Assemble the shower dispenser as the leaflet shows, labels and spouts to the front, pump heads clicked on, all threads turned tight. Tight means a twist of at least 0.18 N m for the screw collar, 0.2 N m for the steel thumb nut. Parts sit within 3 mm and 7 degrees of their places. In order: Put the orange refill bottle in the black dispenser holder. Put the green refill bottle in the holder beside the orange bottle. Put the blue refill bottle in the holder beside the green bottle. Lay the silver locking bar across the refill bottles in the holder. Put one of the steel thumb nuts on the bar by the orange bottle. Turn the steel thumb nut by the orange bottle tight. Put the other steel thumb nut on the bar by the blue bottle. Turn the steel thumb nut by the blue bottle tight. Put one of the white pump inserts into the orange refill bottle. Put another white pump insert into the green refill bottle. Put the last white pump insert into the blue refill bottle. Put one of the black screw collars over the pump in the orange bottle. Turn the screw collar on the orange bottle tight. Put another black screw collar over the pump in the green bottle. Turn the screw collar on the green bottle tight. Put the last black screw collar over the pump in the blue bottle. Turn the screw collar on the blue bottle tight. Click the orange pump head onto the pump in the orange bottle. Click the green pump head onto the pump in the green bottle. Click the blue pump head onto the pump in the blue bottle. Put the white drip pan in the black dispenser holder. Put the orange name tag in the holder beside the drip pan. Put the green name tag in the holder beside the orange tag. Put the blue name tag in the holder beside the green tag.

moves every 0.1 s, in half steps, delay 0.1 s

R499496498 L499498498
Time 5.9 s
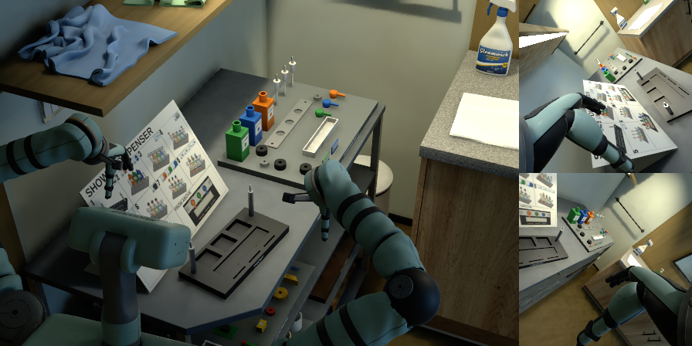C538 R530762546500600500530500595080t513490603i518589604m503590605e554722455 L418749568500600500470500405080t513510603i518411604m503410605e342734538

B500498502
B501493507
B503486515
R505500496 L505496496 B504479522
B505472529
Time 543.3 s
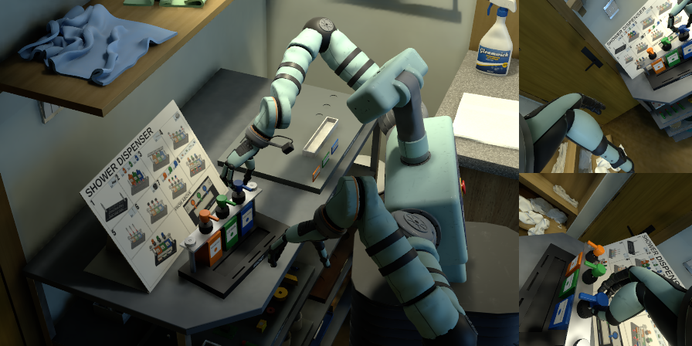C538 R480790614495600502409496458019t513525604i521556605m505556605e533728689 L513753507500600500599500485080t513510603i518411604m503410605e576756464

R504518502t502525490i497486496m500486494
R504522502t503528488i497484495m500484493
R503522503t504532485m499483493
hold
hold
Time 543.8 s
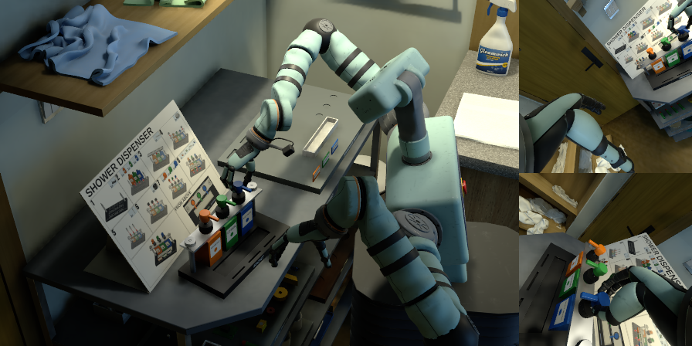C538 R480791614494600501409495458018t512526603i520556605m504557604e532729689 L513752507500600500599500485080t513510603i518411604m503410605e576756464

hold
R501508504
R501498504
R501494504
R503492503
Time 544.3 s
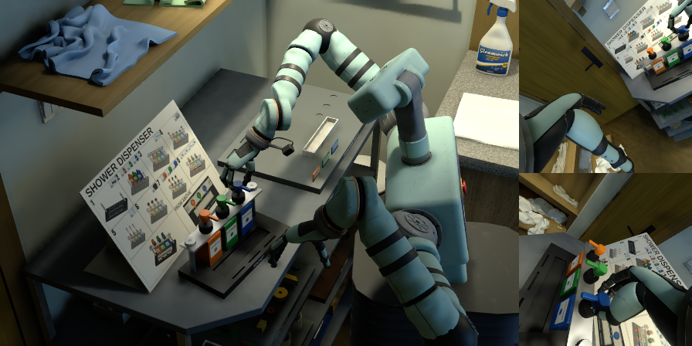C538 R480791614495600501409496458018t512526603i520556605m503557605e533729689 L513753507500600500599500485080t513510603i518411604m503410605e575756464

R504490502
R504488502t503525489i498487495m502486494
hold
R503488500t503528487i497485495m501484493
Rt504531485i497484494m499482492
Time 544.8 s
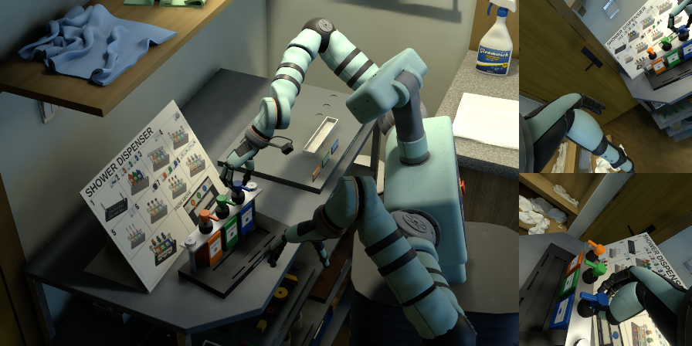C538 R479790614495600502409496458018t513526604i521556605m505557605e533728689 L512753507500600500599500485080t513510603i518411604m503410605e576756464

Rm499482492
R504490502
R504500502t503529487i497486495m501484493
Rt502522491i498489496m501487495
Ri498489497
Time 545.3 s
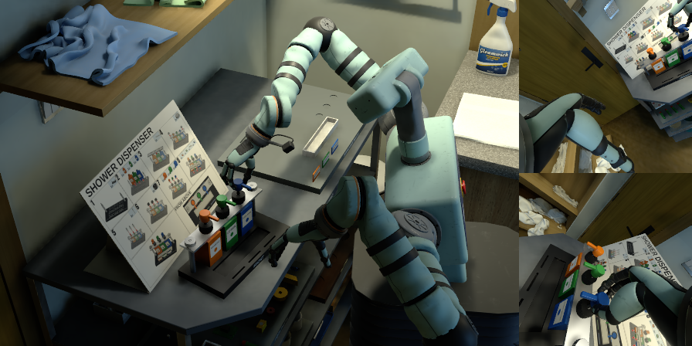C538 R480789614495600502409496458018t513526604i520556605m504557605e533728689 L513752507500600500599500485080t513510603i518411604m503410605e576756464

hold
hold
hold
hold
R501496502
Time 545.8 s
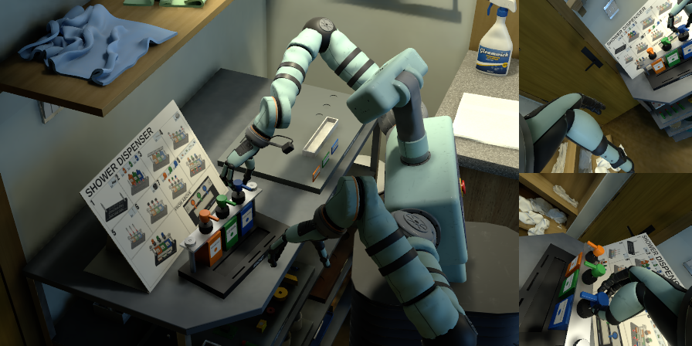C538 R480789614495600502409496458018t513526604i521556605m505557605e533728689 L513753507500600500599500485080t513510603i518411604m503410605e576756464

R501494502
hold
hold
hold
R503500503500498500500
R503504503500496500500
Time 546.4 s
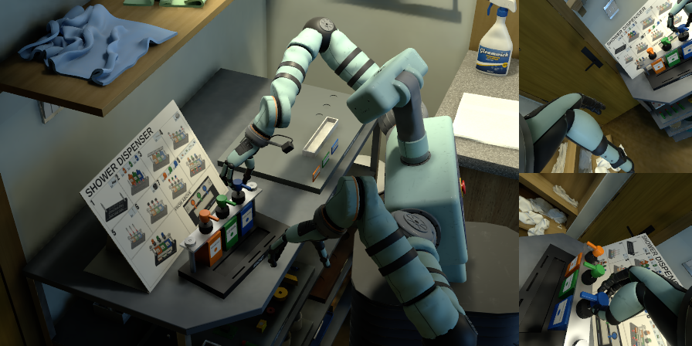C538 R480789614495600502410496457018t513526604i521556605m505557605e533728689 L513753507500600500599500485080t513510603i518411604m503410605e576756464

R503510503
R503514500
R503516500
R503520503t502525489i498488496m500485494
R501520502t503528487i497486495m500483493
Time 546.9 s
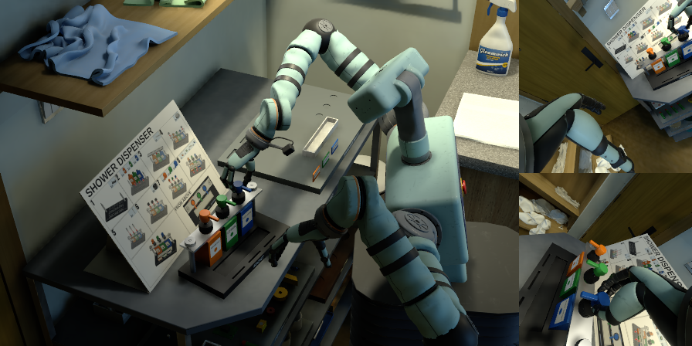C538 R480791614494600501410495456018t513526603i521556605m505557605e532729690 L513752507500600500599500485080t513510603i518411604m503410605e576756464

R501518502t504531485i497484494m500482493
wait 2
R501508502
R501498502
R501494502
R504492502
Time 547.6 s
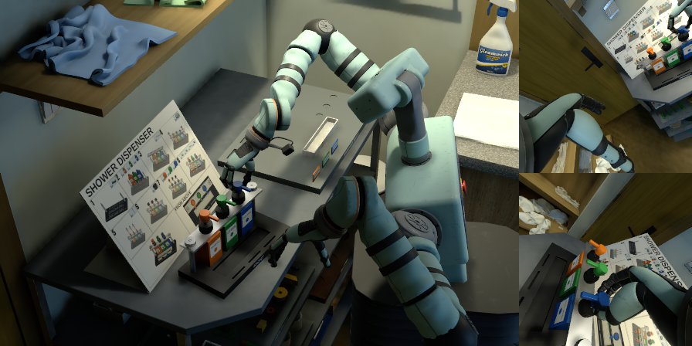C538 R479791614495600502410496456018t513526604i521555605m506557605e532729690 L513753507500600500599500485080t513510603i518411604m503410605e575756464

R504490502
R504490502t503526489i497488496m499486494
R503488500
Rt503529487i497486495m499484493
Rt504532484i497484494m499482492
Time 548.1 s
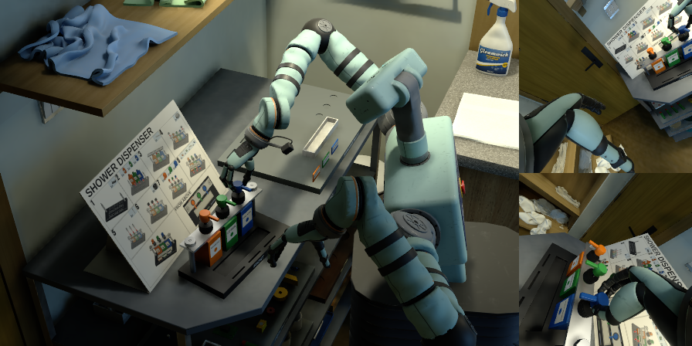C538 R479790614495600502410497456018t513525604i520556605m505557605e533729690 L513753507500600500599500485080t513510603i518411604m503410605e576756464

hold
hold
R504500502t503525489i498487496m501486494
Rt502522491i499489496m501488495
hold
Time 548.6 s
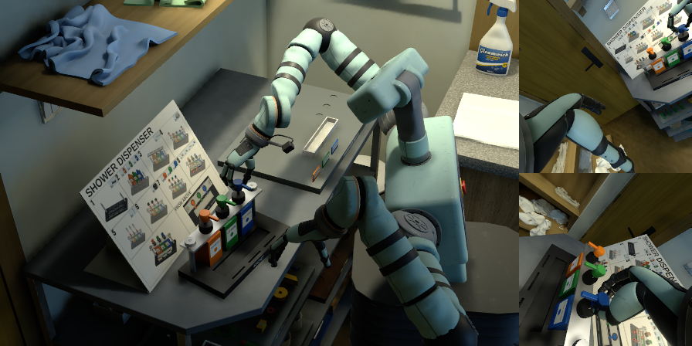C538 R480789614495600502410496456018t513526604i520556605m504557605e533729690 L513752507500600500599500485080t513510603i518411604m503410605e576756464

hold
hold
hold
R503496503
hold
hold
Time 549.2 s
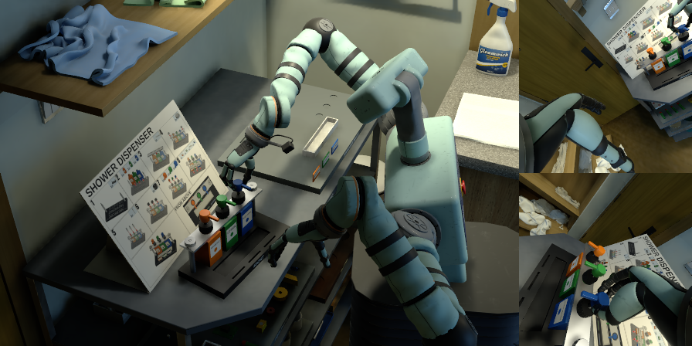C538 R480789614495600502410496456018t513526604i521556605m504557605e533729690 L513753507500600500599500485080t513510603i518411604m503410605e576756464

hold
R503500500500498500500
R503504500500496500500t500522492i498489497m501487495
R501508502
R503512503
R504518502t502525490i497489497e496506501
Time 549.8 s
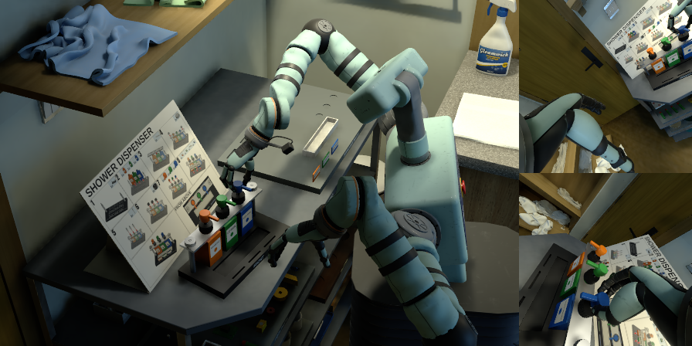C538 R480791614495600502411496455018t512525604i521555605m505557605e532730690 L513752507500600500599500485080t513510603i518411604m503410605e576756464

R503522503t502528488i497487496m500485494e493508498
Rt505530486i497485495m499483493e493508498
R501520504t505531485i498484495m499482493
Rm500482493
R500518503
R500516503
